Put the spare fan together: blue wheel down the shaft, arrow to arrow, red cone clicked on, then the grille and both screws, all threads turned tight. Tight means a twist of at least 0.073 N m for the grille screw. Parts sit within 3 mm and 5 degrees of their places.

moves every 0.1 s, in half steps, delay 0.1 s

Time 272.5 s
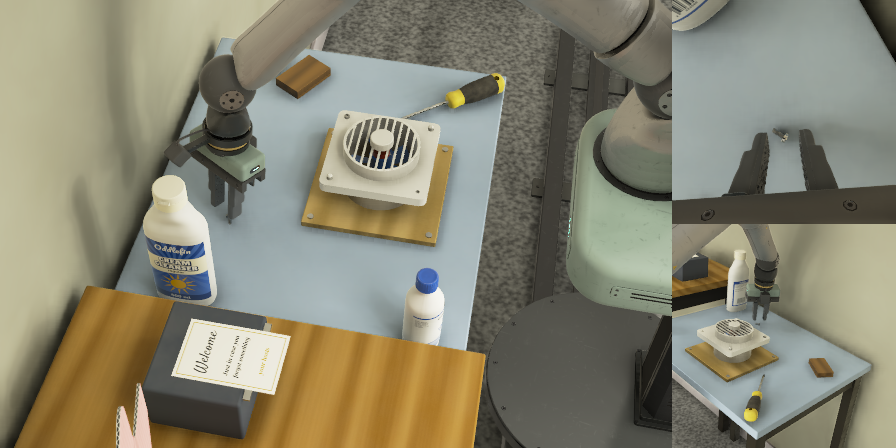C550 R461800504493599491423500563026e537688525

R502496506508434496500
R502496506508434498500
R500494506508436498500
R502496506508438498500
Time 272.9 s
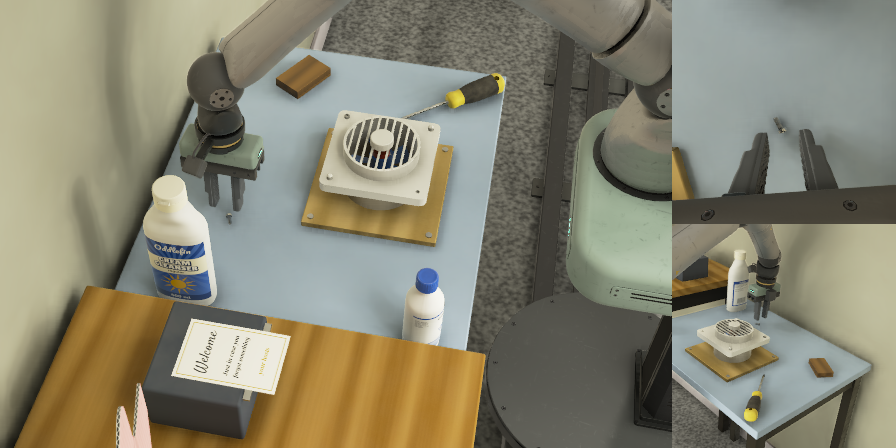C550 R461798505499600495402500518026e535691528

R502498504508450500500
R500496504506466502500
R500498502502480500500
hold
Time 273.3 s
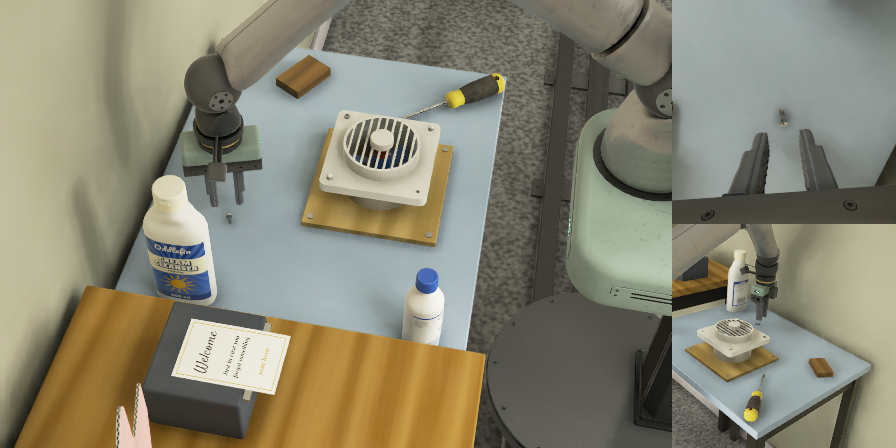C550 R461798506500600500401500485026e535692529

R500500500
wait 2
R500512500500502500496
R500522500500502500492
R500530500500502500500
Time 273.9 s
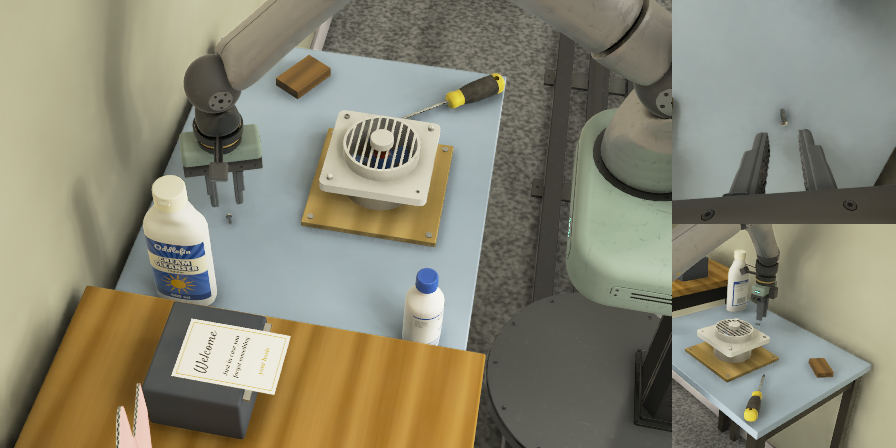C550 R461798506500600500401500484022e535693529

R500530500
R500526500
R500516500
R500508500
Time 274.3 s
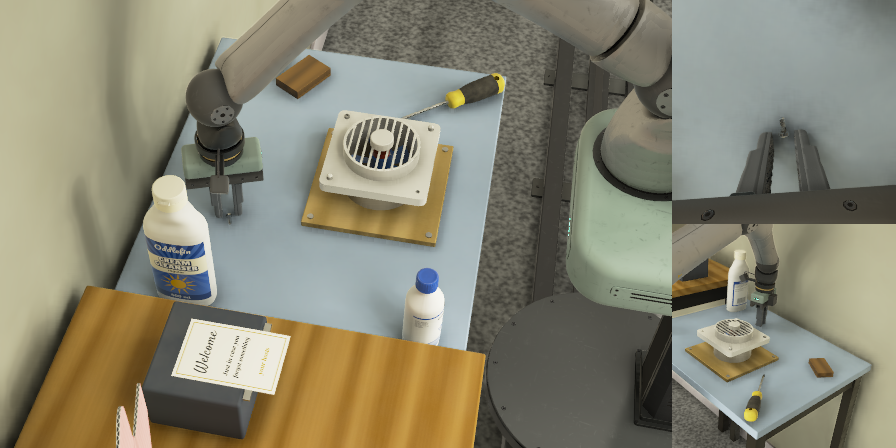C550 R461805506500600500401500485018e533696529

hold
hold
R500500500500502500482
hold
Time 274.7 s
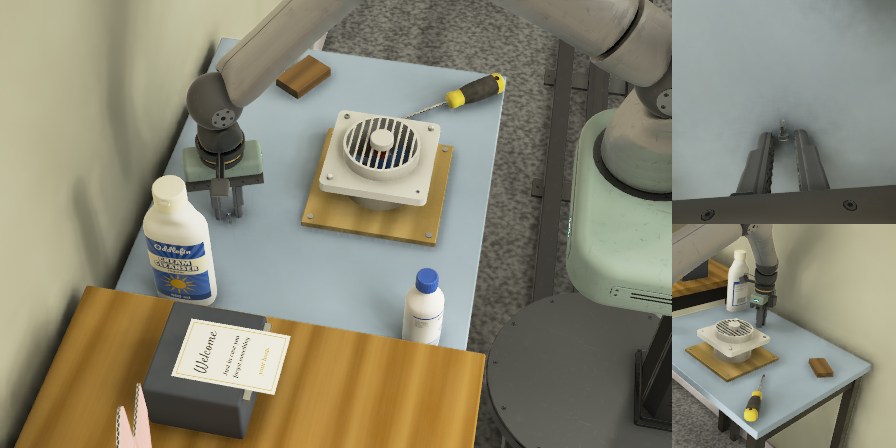C550 R461806506500600500401500485018e533697529

hold
hold
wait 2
R500490500
R504478500502498500500
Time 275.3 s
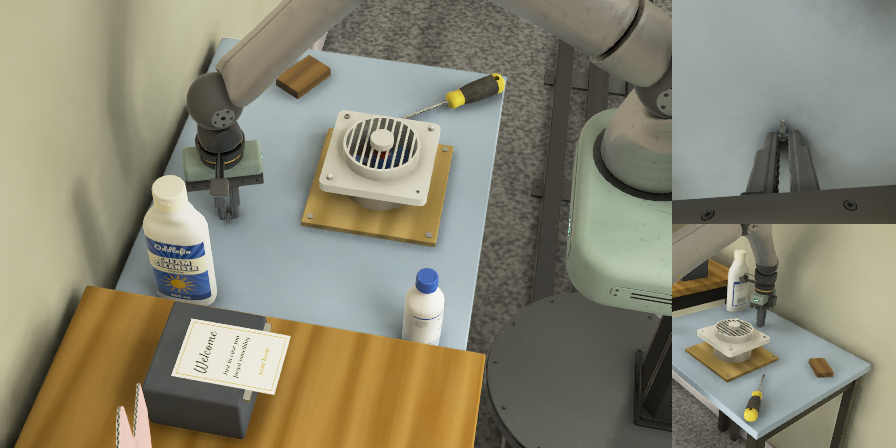C550 R461805506500600500401500485008e533696529

R520464500508496502500
R540454499516494504500
R562446499530490505500
R576442499540486507500
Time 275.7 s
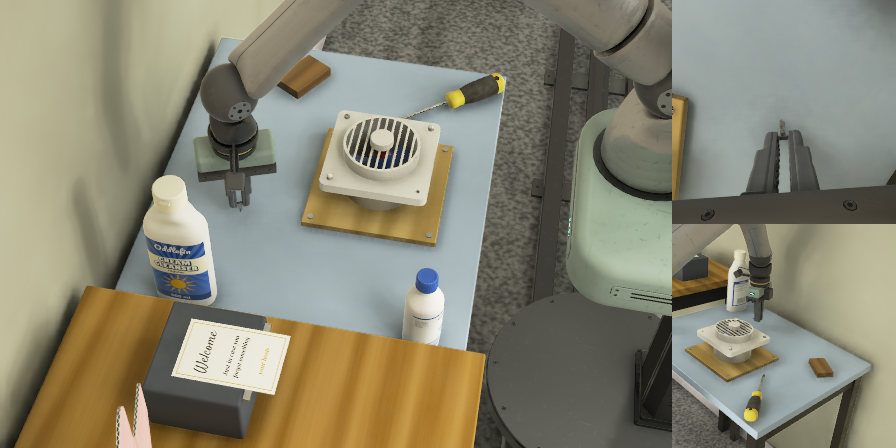C550 R467797506498600509402499482008e537688526

R584440496542486507500
R586442496538486507500e567426439
R586444496536488509500e569434447
R588444496536488511500
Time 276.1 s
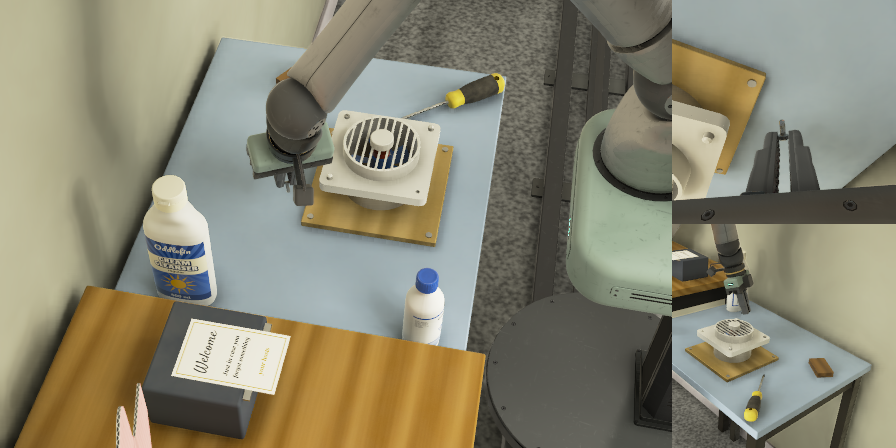C550 R486784505488592537404499471008e551670512

R588442496536488511500
R586442496536488511500
R586444494536488511500
R588446494536488513500
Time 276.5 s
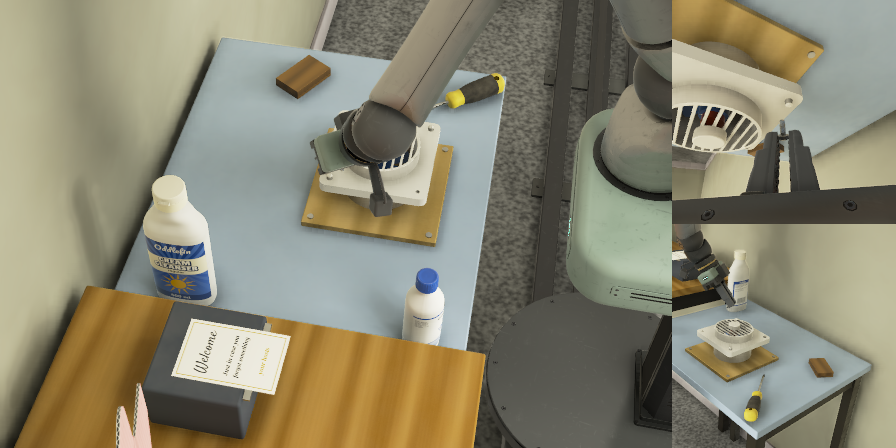C550 R507770505474576560408500460008e571656500

R590454494538486517500
R588470492542484519500
R574504493544484521500
R556538493544484525500
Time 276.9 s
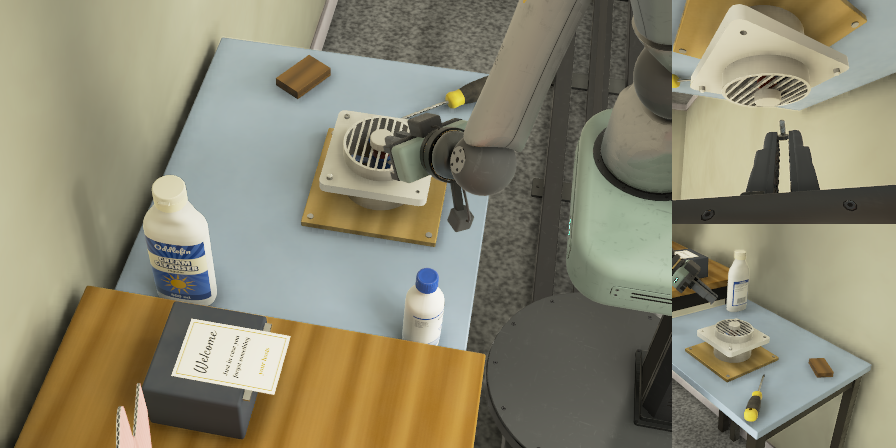C550 R526764503456549575414500450008e577654491

R532562491538484523500
R516572492530486519500
R506560496520492514500
R502538498512496510500
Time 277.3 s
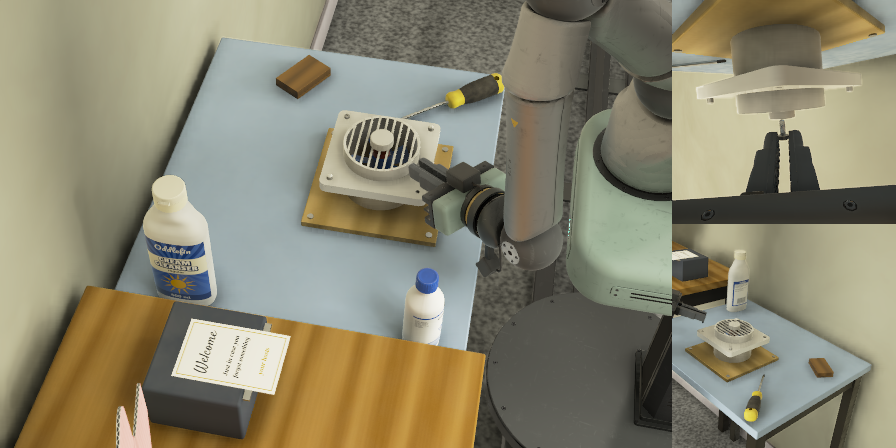C550 R530777502443525579419500441008e561670473

R502518500
hold
R500500500500500500500
hold
R500502500
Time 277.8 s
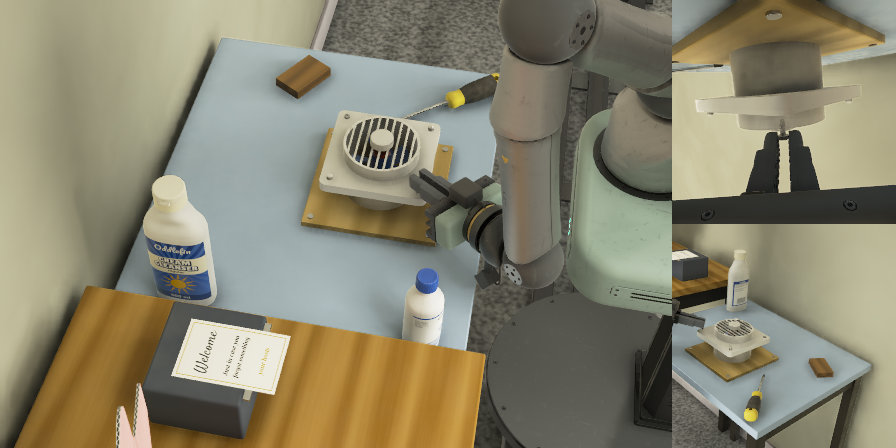C550 R531780502442520579420500441008e556679467

R500506500
R500512500
R500514500
R500512500
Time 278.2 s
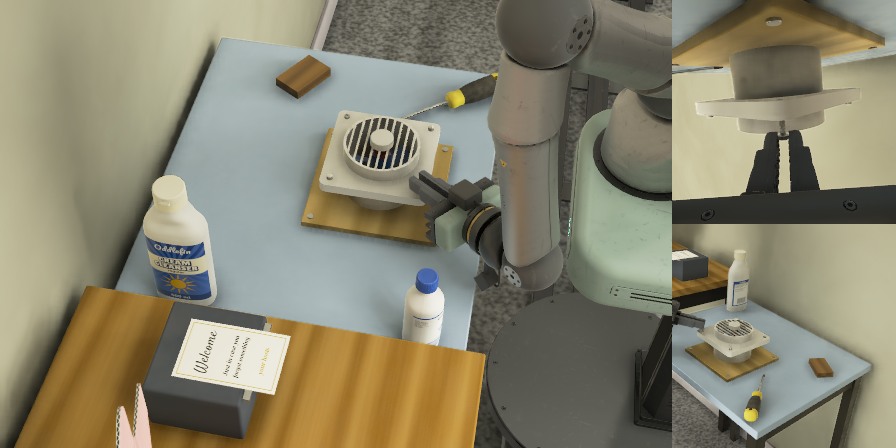C550 R531781502442520579420500441008e555680466

hold
hold
hold
R500504500
R500508500500500500510
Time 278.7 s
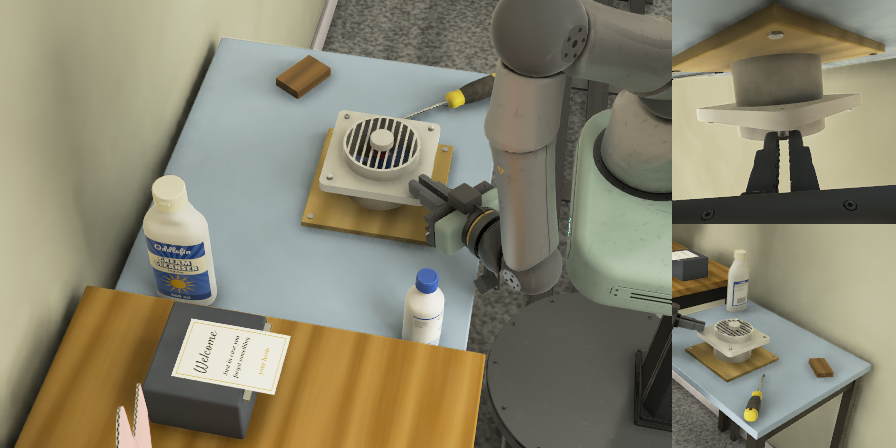C550 R531783502442520579420500441008e555682465

hold
hold
R500500500
hold
R502494498496500496500
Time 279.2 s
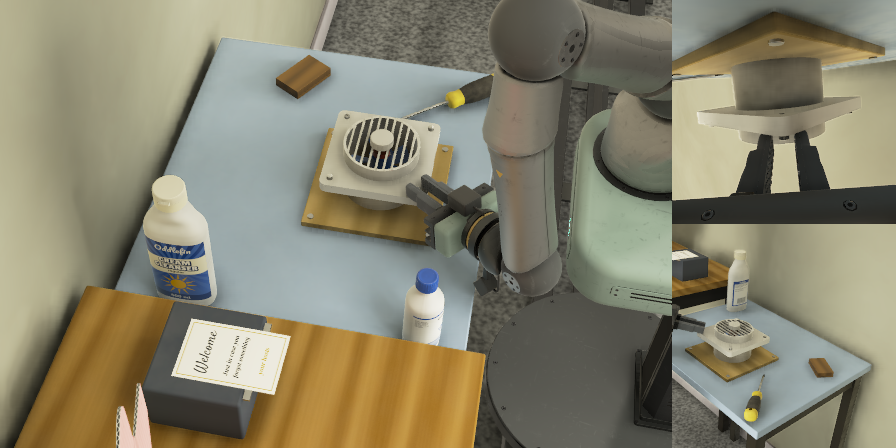C550 R531784502442520579420500440018e554683464

R504490494490500492500
R504490494482500486500
R502492496472502481500
R502496502459510471500
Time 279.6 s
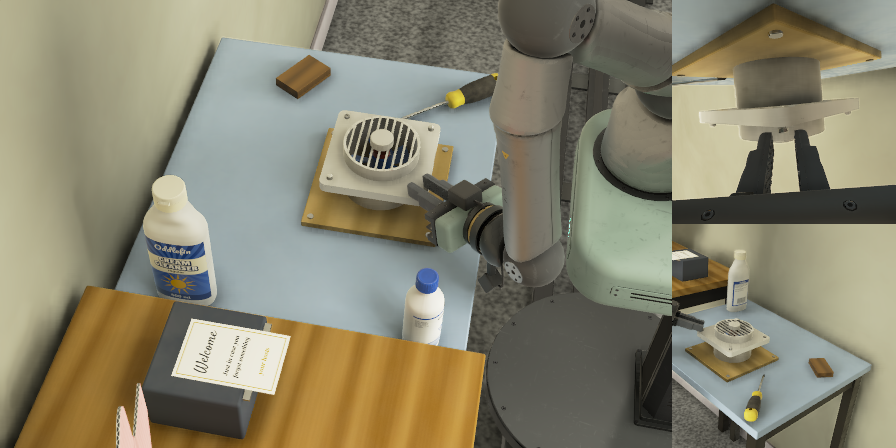C550 R531782501444533576419500441018e559672474

R502500502447516463500
R502502500437522461500
R502500498433526463500
R498500498433530469500
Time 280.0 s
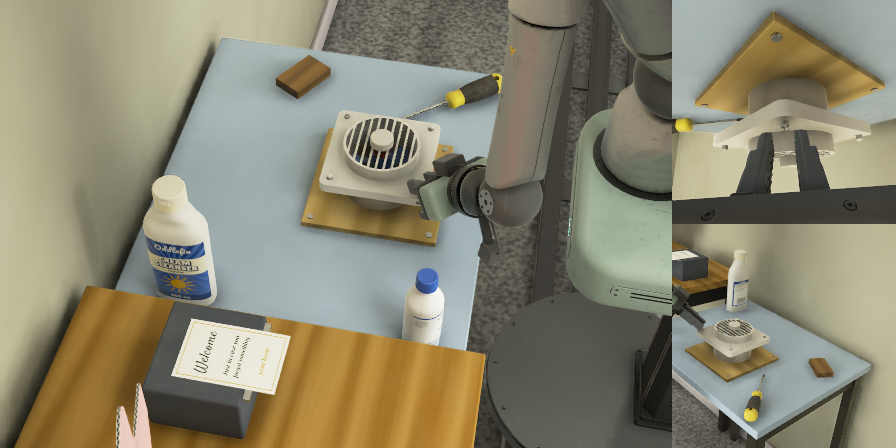C550 R532782501464568564413501450018e570658492

R498502498436534475500
R498506498440538481500
R498508500444542487500
R498510500454542493500
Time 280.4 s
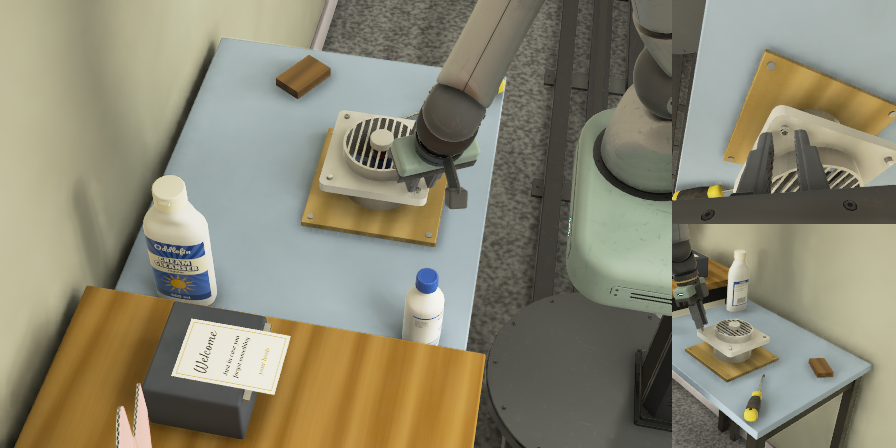C550 R531783501492596528403500474018e579651509

R500512500468536497500
R502514498478528496500
R502512498486520498500
R500506500494510500500
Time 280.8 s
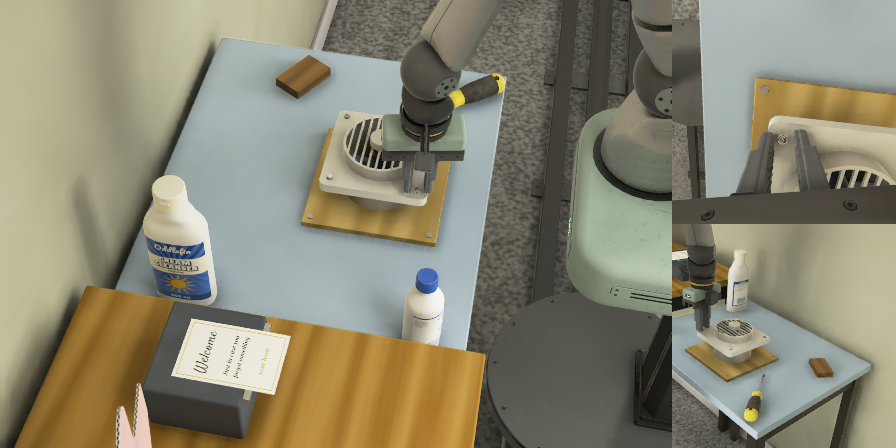C550 R531785501500600503400500501018e579652518

hold
hold
R502502500500532500482
R502502500500566500500
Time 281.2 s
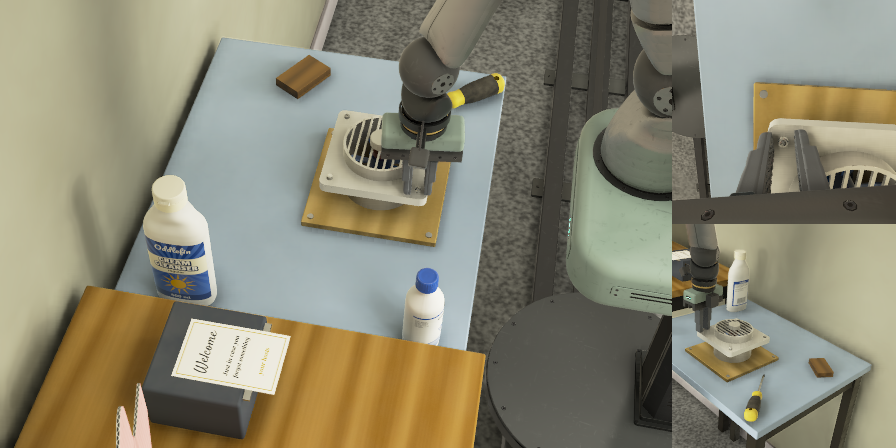C550 R531786501500600500400500509018e578652519

R500500500500588500500
R500500500500602500500
R500500500500606500500
R500500500500608500500
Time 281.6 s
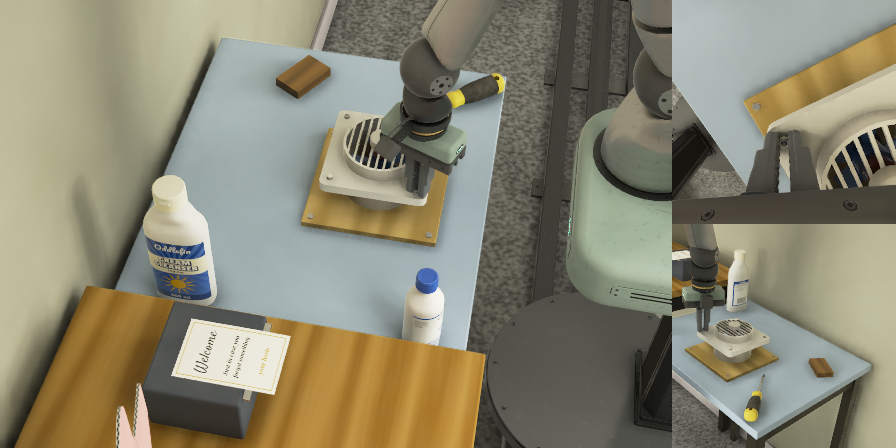C550 R531786501500600500423500564008e579651515

R500500500500608500500
R500500500500608500500
R500500500500608500500
R500500500500608500500
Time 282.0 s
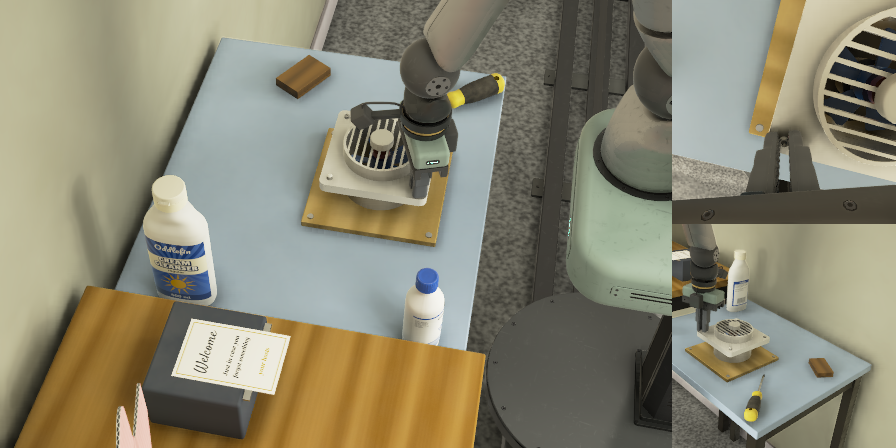C550 R531786501500600500495500600008e579651510

R500500500500608500500
R500500500500608500500
R500500500500608500500
R500500500500608500500
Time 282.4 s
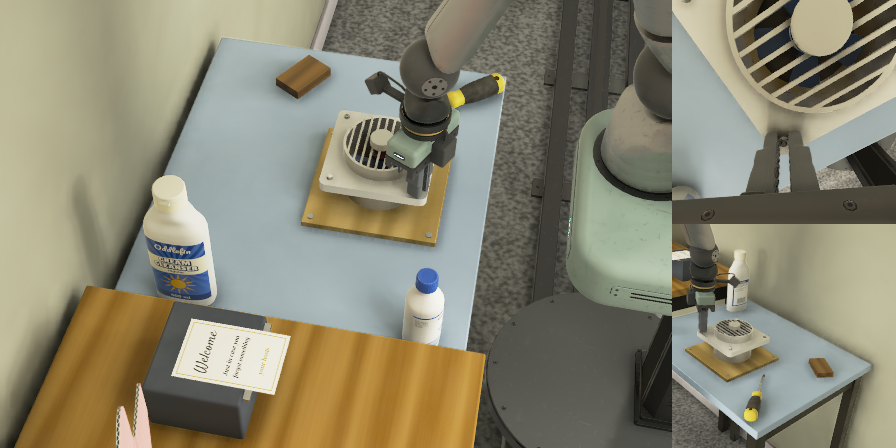C550 R531786501500600500570500572008e580651505

R500500500500608500500
R500500500500608500500
R500500500500608500500
R500500500500608500500
